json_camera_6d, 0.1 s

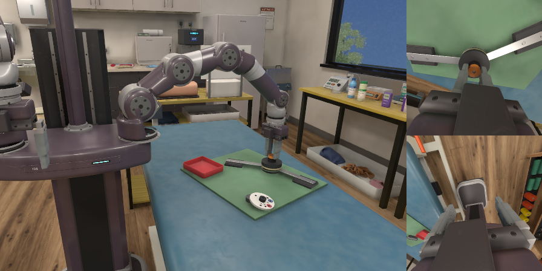R -369 56 565, -1 94 33, -95 9 -29, 94. L 273 74 1140, -1 94 33, -60 -27 75, 29. Base. Camera 518, 1 -94 -33
{"right": {"position": [-0.369, 0.056, 0.565], "rotation": [0.302, 0.316, -0.899, -0.953, 0.088, -0.289], "gripper": 0.094}, "left": {"position": [0.273, 0.074, 1.140], "rotation": [-0.800, 0.192, -0.569, -0.601, -0.267, 0.754], "gripper": 0.029}, "base": [0.000, 0.000, 0.000]}

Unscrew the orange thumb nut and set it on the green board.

{"right": {"position": [-0.369, 0.056, 0.565], "rotation": [0.302, 0.316, -0.899, -0.953, 0.090, -0.288], "gripper": 0.094}, "left": {"position": [0.273, 0.074, 1.140], "rotation": [-0.789, 0.202, -0.580, -0.614, -0.259, 0.745], "gripper": 0.023}, "base": [0.000, 0.000, 0.000]}
